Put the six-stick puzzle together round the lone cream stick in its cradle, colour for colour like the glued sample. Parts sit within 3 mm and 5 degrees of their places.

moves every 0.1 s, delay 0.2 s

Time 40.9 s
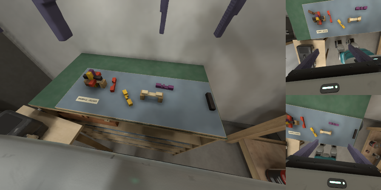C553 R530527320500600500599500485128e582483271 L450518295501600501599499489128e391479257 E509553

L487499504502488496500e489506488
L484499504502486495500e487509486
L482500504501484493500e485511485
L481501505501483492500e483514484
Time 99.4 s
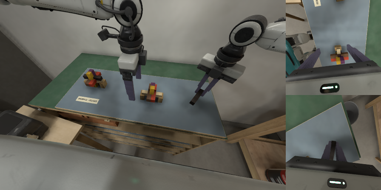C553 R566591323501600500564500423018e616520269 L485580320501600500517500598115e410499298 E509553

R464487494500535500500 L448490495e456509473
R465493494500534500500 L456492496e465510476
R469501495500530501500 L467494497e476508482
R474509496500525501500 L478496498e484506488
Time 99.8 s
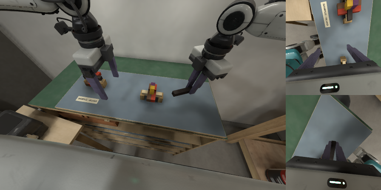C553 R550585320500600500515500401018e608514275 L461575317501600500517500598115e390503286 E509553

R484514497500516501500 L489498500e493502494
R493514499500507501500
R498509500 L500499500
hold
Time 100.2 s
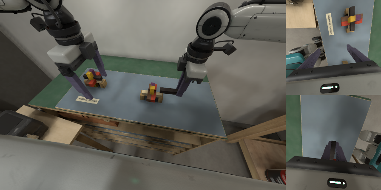C553 R540589318500600500484500401018e604514279 L453574316501600500517500598115e386505282 E509553

L500500500
hold
hold
R499502500
R497504500
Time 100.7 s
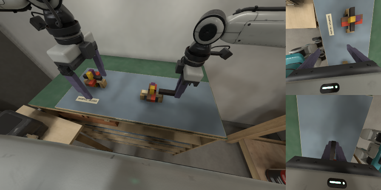C553 R540590318499600500483500401018e604515279 L453573316500600499517500599115e386505282 E509553

R496504501
R496503501
R496502501500501500500
R496501501
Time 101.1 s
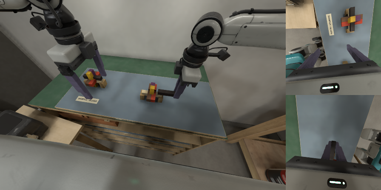C553 R538592318499600500483500401018e603516280 L453573316500600499517500599115e386505282 E509553

R495500501
R494500501
R495500501
R495500501
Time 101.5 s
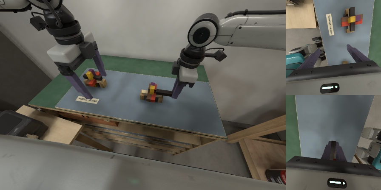C553 R536592319499600500482500402018e601516281 L453573316500600499517500599115e386505282 E509553

R495500501
R495500501
R495500501
R493500501e494497503
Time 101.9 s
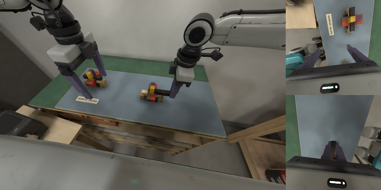C553 R534592319499600500482500402018e599516282 L453573316500600499517500599115e386505282 E509553

R493500501e493496503
R495500501
R496500501 L500500500
R495500501
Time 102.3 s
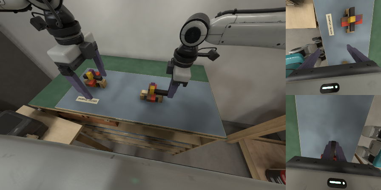C553 R532592320499600500482500402018e597515283 L453574316500600499517500599115e386505282 E509553

R494500501
R495500501
R495500501
R495500501
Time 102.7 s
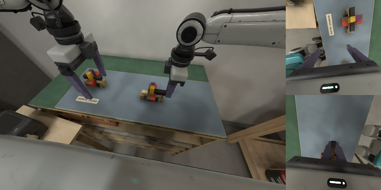C553 R529592320499600500482500402018e595515284 L453574316500600499517500599115e386505282 E509553

R495500501
R495500501
R495500501
R495500501
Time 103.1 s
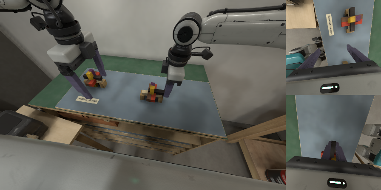C553 R527592320499600500482500402018e593515285 L453574316500600499517500599115e386505282 E509553

R495500501
R495500501
R494500501
R494500501
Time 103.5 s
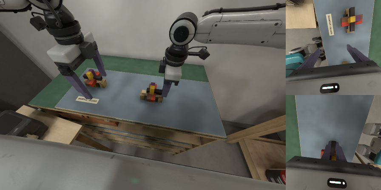C553 R525592321499600500482500402018e591515286 L453574316500600499517500599115e386505282 E509553

R495500501
R495500501
R495500501
R495500501
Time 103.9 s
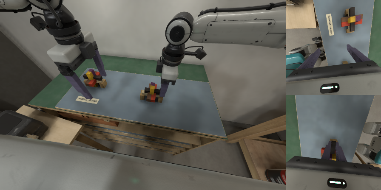C553 R523592321499600500482500402018e589515287 L453574316500600499517500599115e386505282 E509553

R495500501
R495500501
hold
R499500500
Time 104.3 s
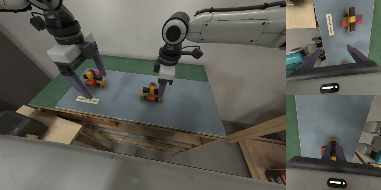C553 R520592322499600500482500402018e587515288 L453574316500600499517500599115e386505282 E509553

hold
hold
R499500500500500499517
hold
R500500500
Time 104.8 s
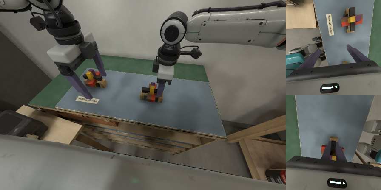C553 R520592322500600500482500402018e586515288 L453574316500600499517500599115e386505282 E509553

hold
hold
hold
hold
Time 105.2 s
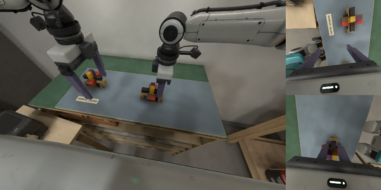C553 R520592322500600500482500402035e586515288 L453574316500600499517500599115e386505282 E509553

hold
R500489499500500500540
R500476498500500500540
R499464492500500500540
R498456486500500500540e501476491
R497455482500500500540e501474489
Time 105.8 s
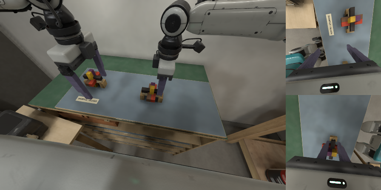C553 R520582320500600500482500402035e587511287 L453574316500600499517501599115e386505282 E509553

R497459482499500500523e500478490
R498469486
R499479491
R499490496
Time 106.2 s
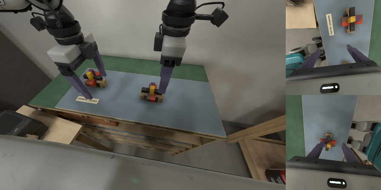C553 R518565313500600500482500402080e587501283 L453574316500600499517500599115e386505282 E509553

hold
R500500500
hold
hold
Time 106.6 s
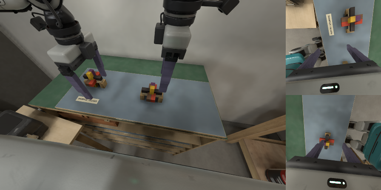C553 R518562312500600499482499402080e587500282 L453574316500600499517501599115e386505282 E509553

hold
hold
hold
hold
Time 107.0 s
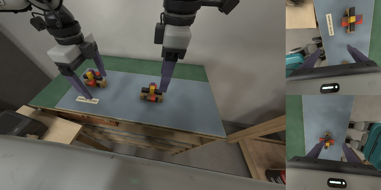C553 R518562312500600499482499402080e587500282 L453574316500600499517500599115e386505282 E509553

hold
hold
hold
hold
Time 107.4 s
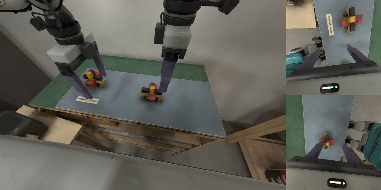C553 R518562312500600499482499402080e587500282 L453574316500600499517500599115e386505282 E509553

done
